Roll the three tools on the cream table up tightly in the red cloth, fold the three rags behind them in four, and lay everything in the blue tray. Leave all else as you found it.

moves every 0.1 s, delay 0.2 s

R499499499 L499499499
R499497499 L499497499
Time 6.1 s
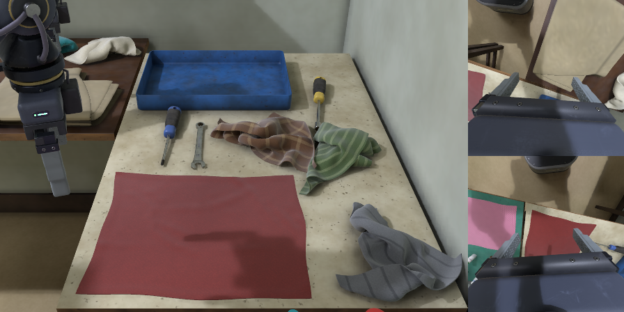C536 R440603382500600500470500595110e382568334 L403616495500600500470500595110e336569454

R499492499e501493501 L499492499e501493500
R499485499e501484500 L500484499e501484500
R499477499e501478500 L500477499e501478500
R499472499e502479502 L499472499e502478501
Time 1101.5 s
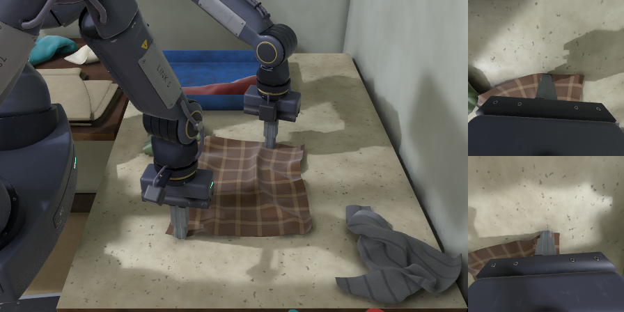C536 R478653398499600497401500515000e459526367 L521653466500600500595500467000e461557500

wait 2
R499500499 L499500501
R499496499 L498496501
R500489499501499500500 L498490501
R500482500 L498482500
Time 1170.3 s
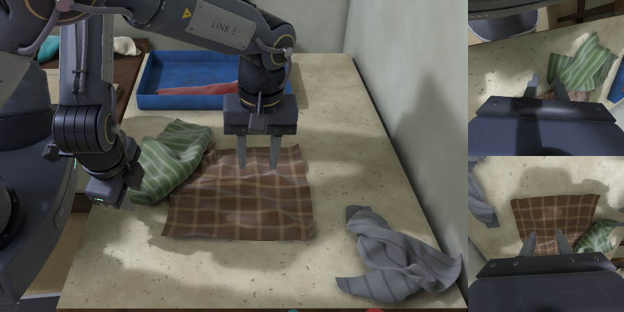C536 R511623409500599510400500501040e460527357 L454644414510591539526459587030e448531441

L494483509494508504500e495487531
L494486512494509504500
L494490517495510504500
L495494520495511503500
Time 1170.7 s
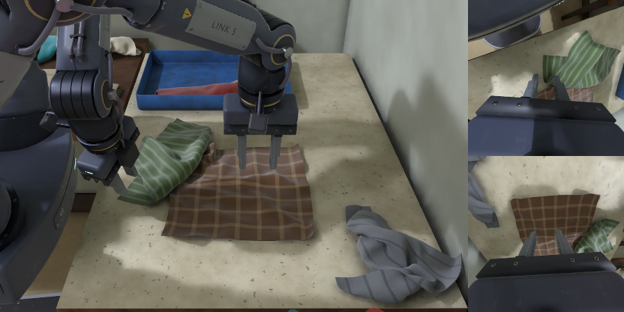C536 R511623409500599510400500501040e460527357 L452637417509595530539469587030e445525454

L496497522495511503500
L495498523495511503500
L495499523495511503500
L495498523495511502500
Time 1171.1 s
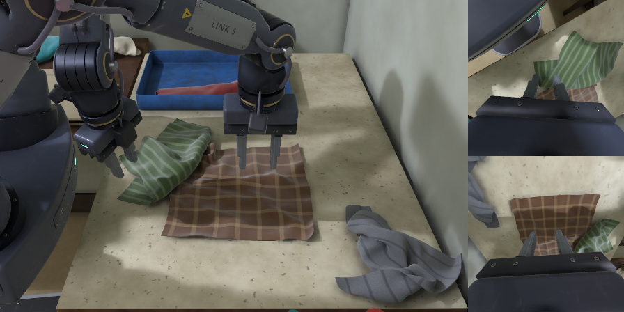C536 R511623409500599510400500501040e460527357 L450635426509597521554477581030e442521467

L495498523496511502500
L495498523496511503500
L495499524495512503500
L495500524495512503500
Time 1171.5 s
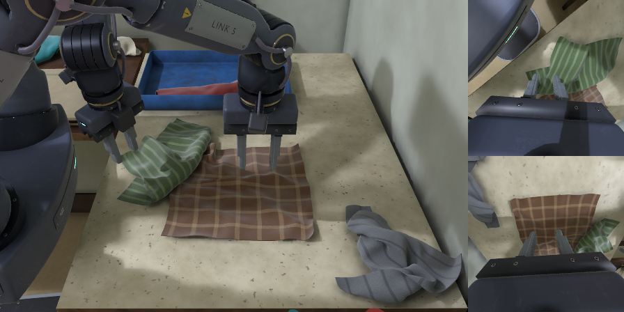C536 R511623409500599510400500500040e460527357 L449635435508599514567484573030e436519479

L495501522496511502500
L495504520496510502500
L496508518496508501500
L497510517497507501500
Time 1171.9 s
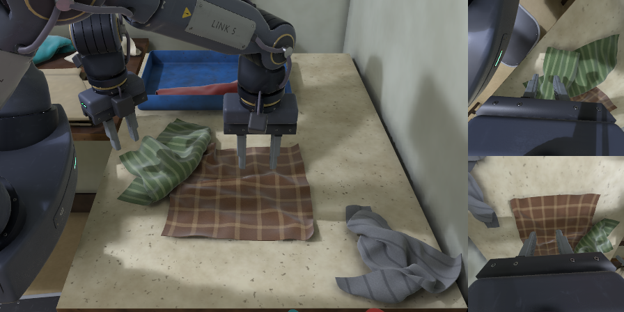C536 R511623409500600510400500501040e460527357 L447636446506600505579492561030e430518490

L498511514498506501500
L498510511498505500500
L498507507498503500500e502505508
L498503504499502500500e501504506
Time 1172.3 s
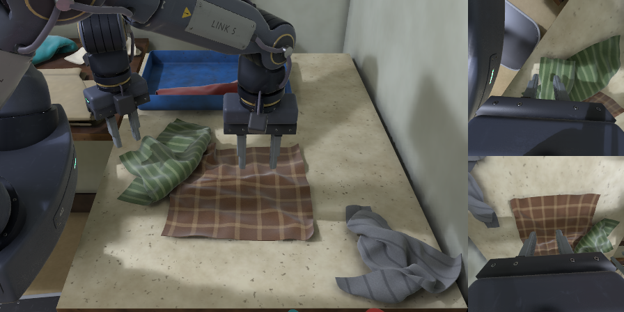C536 R511623409500600510400500501040e460527357 L447640451505600501583495555030e429519495

L499501501
hold
hold
hold
hold
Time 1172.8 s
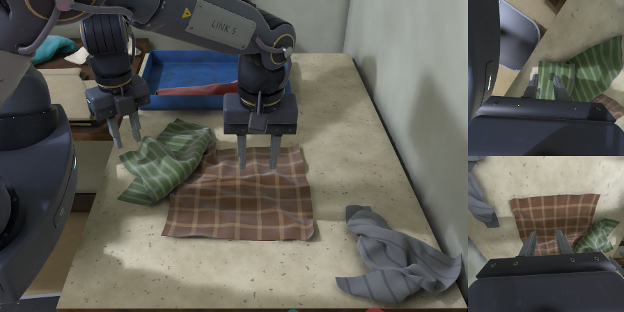C536 R511623409500600510400500501040e460527357 L446641452505600500584496553030e429520496

hold
L500499499
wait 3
L498501499500500500513
L498503499
L497506499
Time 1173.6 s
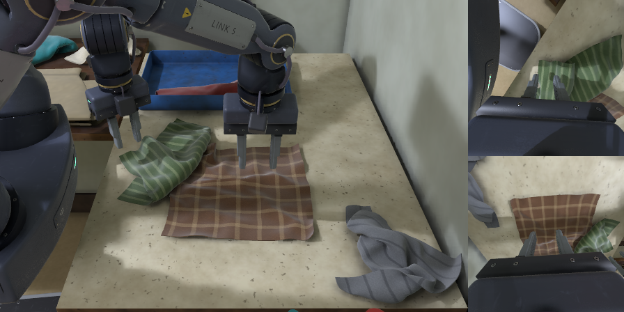C536 R511623409500600510400500501040e460527357 L446641451505600500584496553030e429520496

L497509499500500501500
L497512499
L498513499
L497513499
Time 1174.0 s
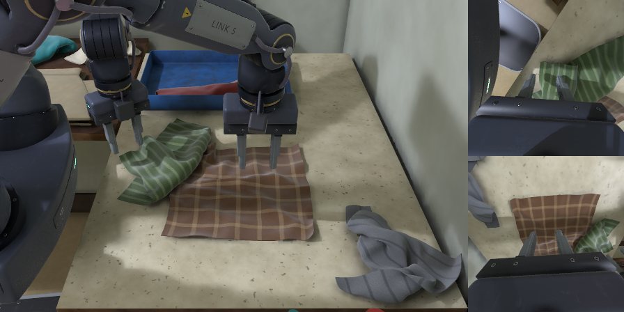C536 R511623409500600510400500501040e460527357 L446645451504600500585497553043e434522495

L498512500500500501500
L498511500
L499509500
L499506499
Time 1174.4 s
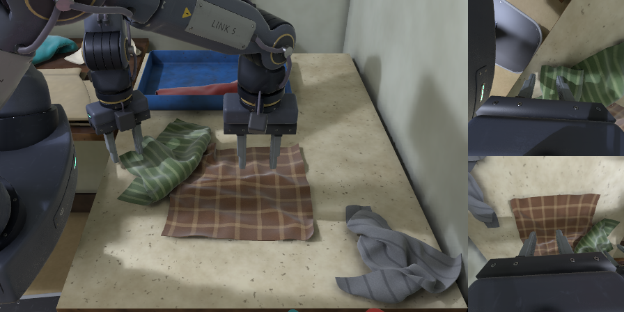C536 R511623409500600510400500501040e460527357 L445650451503600500584498553043e440526493

L499504500
hold
L499500500
hold
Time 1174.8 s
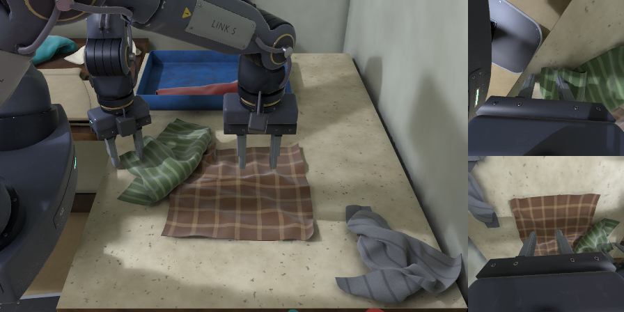C536 R511623409500600510400500501040e460527357 L445652451503600500584498553043e442527492

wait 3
L499501500
L499502500
L499502500
L500502499
L499502499
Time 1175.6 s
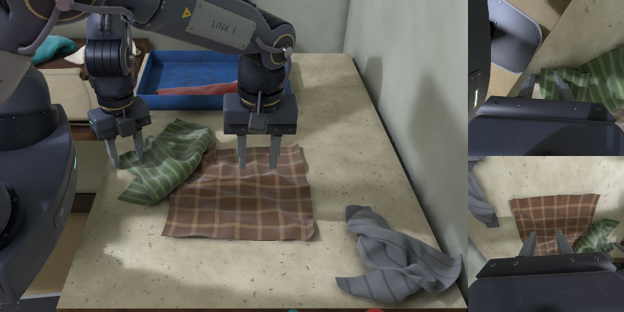C536 R511623409500600510400500501040e460527357 L445653451503600500584498554043e443528492

L499502500
L499502500
hold
hold
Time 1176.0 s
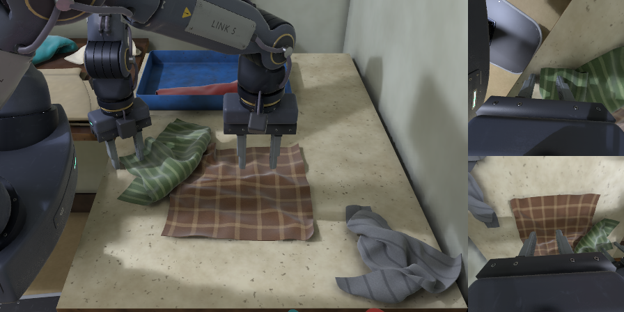C536 R511623409500600510400500501040e460527357 L445653451503600500585497553043e443528492

L499502500500500500493
hold
L499501500
L499501500500500500504
L499501500500500500504
L499501500500500500504
L499501500499500500490
